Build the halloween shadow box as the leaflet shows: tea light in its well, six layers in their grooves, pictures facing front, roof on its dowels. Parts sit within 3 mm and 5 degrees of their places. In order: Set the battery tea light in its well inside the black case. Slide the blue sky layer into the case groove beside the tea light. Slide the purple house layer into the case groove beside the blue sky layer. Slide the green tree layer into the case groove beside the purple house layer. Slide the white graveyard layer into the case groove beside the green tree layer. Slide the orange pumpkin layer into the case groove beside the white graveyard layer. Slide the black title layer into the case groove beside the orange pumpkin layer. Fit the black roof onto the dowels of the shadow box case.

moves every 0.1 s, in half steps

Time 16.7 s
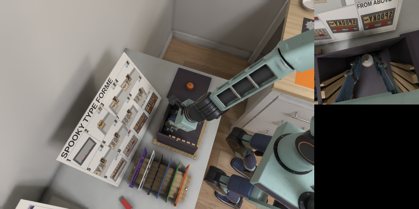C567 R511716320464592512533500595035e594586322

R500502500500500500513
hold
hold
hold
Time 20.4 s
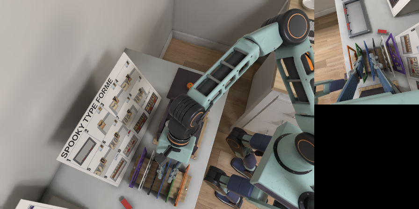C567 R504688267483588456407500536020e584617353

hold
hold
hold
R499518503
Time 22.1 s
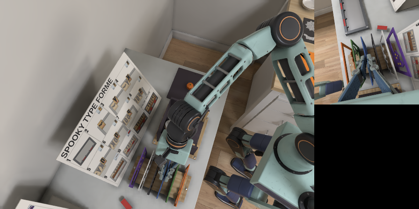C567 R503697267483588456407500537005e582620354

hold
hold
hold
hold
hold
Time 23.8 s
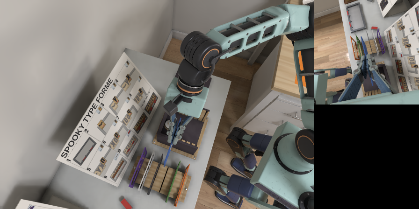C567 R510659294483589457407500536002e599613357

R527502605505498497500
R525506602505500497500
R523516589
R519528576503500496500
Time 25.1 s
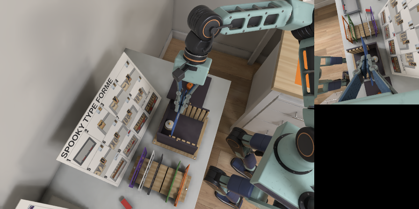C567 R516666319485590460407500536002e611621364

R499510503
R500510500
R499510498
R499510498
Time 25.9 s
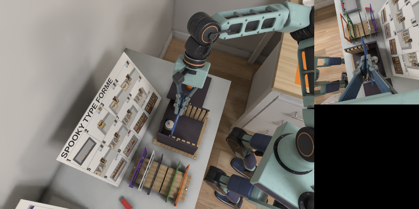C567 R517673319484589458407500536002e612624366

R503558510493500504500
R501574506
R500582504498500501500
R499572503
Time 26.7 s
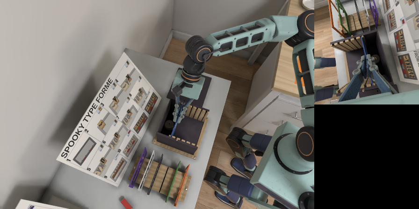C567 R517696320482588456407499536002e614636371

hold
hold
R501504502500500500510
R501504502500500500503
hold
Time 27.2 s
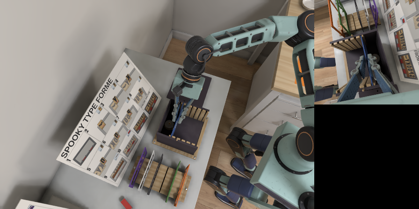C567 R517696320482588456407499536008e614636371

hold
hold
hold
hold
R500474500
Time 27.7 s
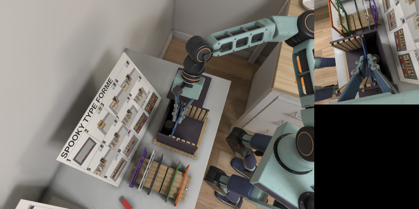C567 R517696320482588456407499536008e614637371

R495450496
R482440478
R464446456499500498512
R448466439
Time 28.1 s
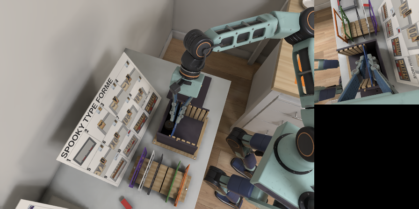C567 R514686317482588456407499536008e609631369

R438488428
R435500426498500501500
R435500426
R435500426
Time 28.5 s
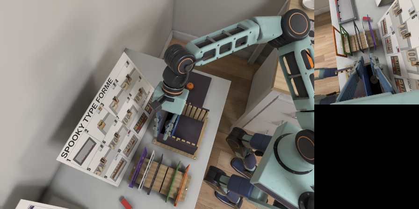C567 R499683300483588455407501536020e592628363

R436502425
R434502424
R437504427499500503500
R447514437
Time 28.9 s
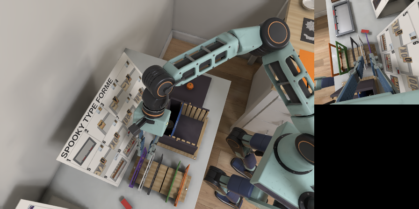C567 R485684283484588455407501536020e575627354

R460524453497502504500
R476526476
R491518491
R499510498
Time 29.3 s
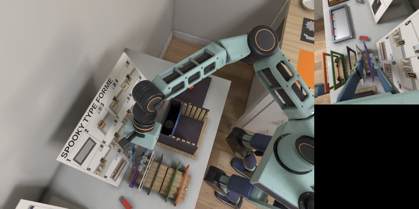C567 R479688277482587454407500536020e569629350

hold
R499500503500500500500
hold
R500500500
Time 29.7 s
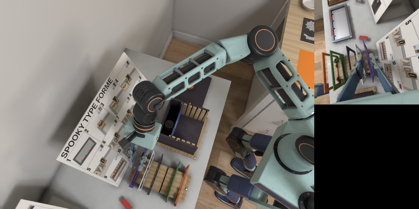C567 R479689277482587454407500536020e569629351

hold
hold
R500518500
R501536502
R501540502
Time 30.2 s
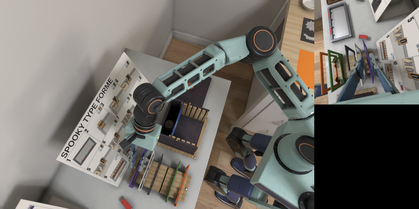C567 R480692277482587454407500536020e569631351

R501532502
R500520500
R500508500502502499500
R500500500
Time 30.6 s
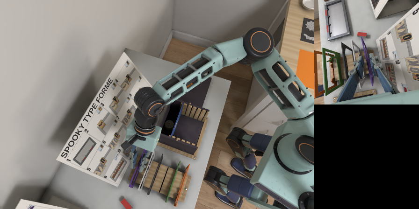C567 R480698277482587454407500536020e568633352

R500498500500500500480
hold
hold
hold
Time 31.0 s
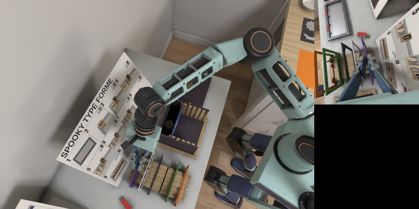C567 R480697277482587454407500537002e568633352

hold
hold
hold
hold
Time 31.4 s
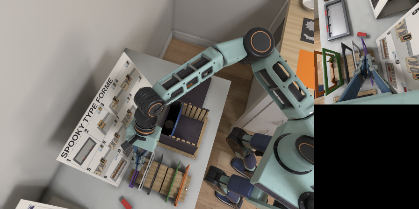C567 R480697277482587454407500537002e568633352

R500474500
R500444500
R502418499
R501406497
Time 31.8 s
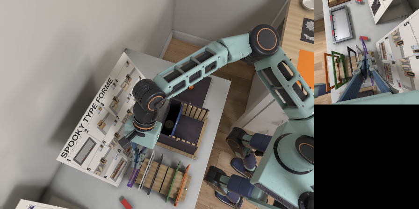C567 R480684277482587455407500537002e569628350

R500400500
R504400503
R519412515
R535428534
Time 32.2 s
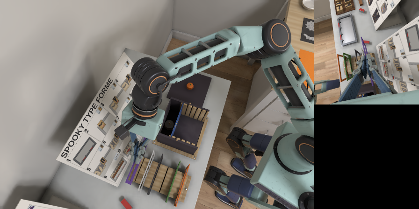C567 R482664279482587455407500537002e572620347

R554458553502500499500
R568484566
R572498571502498499500
R573500572503498496500
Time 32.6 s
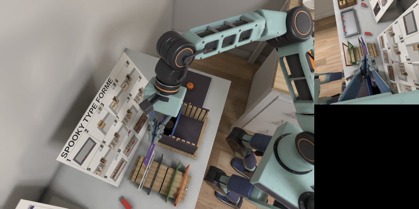C567 R495660292481588456407499537002e587617355

R572502571
R572502571503500496500
R572504571
R571508567503498496500
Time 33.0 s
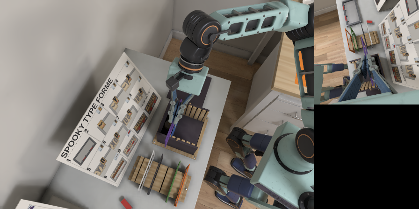C567 R513660309482589458407499537002e604619362

R560518559
R546528546
R524528526
R509522509502500499500
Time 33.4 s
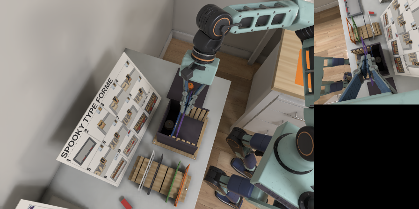C567 R521665317483589458407500536002e615623366

hold
R500504500
hold
hold
hold
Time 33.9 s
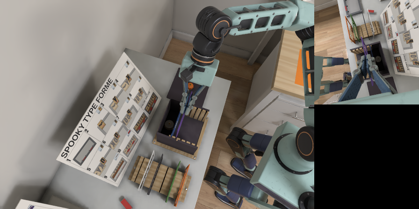C567 R521666317483590459407500537002e615623366

R500506500
R498512501
R498514501
R499512498
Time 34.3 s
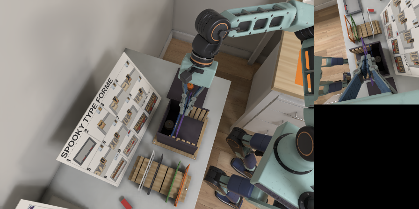C567 R521668317483590459407500537002e615624366

R499510498
R499510498
R500514500498500501500
R501522502496500502500
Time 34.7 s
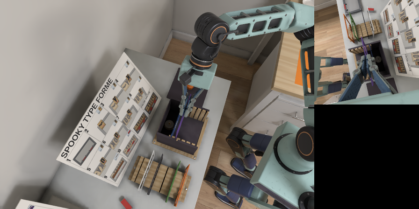C567 R521671317483589458407500537002e615625367

R503540505493500504500
R502558508493500504500
R501572506494500501500
R502580504
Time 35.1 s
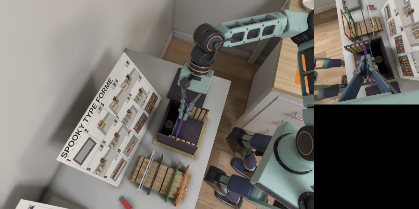C567 R521684318482587454407500536002e618633370

R500572500
R500556500
R500538500
R501520502
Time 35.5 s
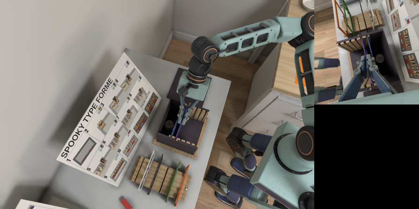C567 R521695318482587454407500536002e618639372

R501508502
hold
hold
R500502500500500500510
R500502500500500500503
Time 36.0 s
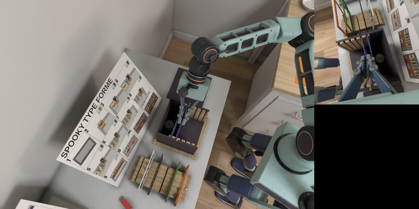C567 R521696318482587454407500536002e618639372

R498502501
hold
hold
hold
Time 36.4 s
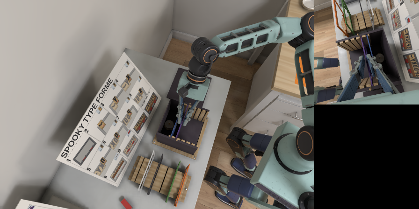C567 R521696318482587454407500536013e618639372

hold
hold
hold
R500470500
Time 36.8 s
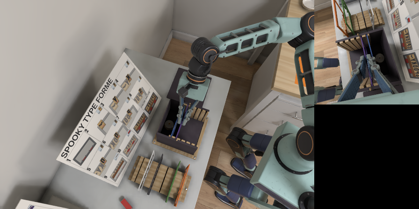C567 R521696318482587454407500536007e618639372

R499440494
R494438463
R486452429502500499512
R482474404
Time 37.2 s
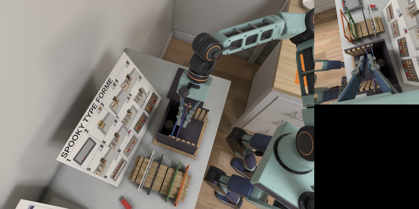C567 R520685313482587454407500537008e615631370

R482492395
R481502393500500500500
R480504391
R480504391500500500500
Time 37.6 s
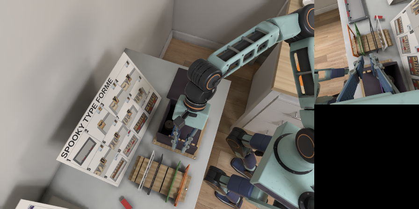C567 R515683287483588456407500536020e602624364

R481504393500500500500
R484514407
R486524424
R491526453
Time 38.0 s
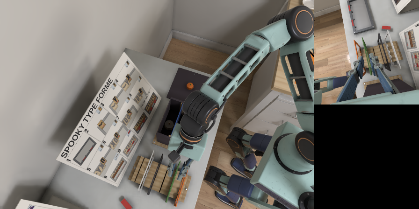C567 R512686267483588456407500536020e588618356

R495522482
R499512498
R500504500500500500500
hold
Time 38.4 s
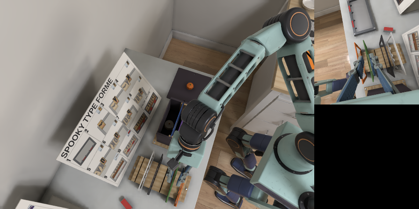C567 R511689264483588456407500536020e586618355

hold
R498518501
R498534501
R498536501
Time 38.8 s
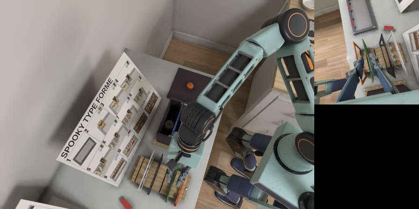C567 R511692264483588456407500536020e585619355

R500530500500502500500
R500516500
hold
R500500500
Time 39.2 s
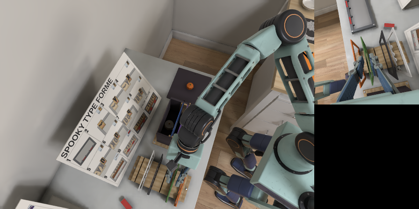C567 R511697264483588456407500537020e585620356

R500500500500500500480
hold
hold
hold
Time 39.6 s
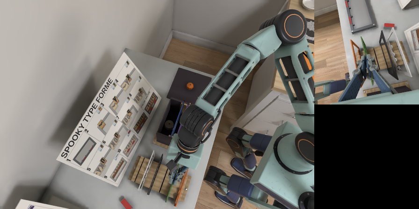C567 R511697264483588456407500537002e585620356

hold
hold
hold
hold
R500470500
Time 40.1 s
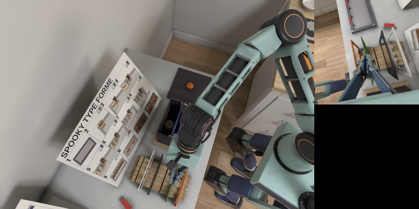C567 R511697264483588456407500537002e585620356

R500438500
R500414500
R499400498
R500392500
